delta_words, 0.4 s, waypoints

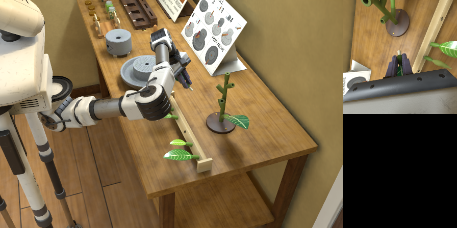R 69 936 1203, 46 89 -8, -61 25 -75, 13. Base. Camera 1088, 0 68 74, 100 -1 0

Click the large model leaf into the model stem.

R right 70 down 2 near 5 tipaway 2 cw 26 tipleft 2 close 13 B500500500
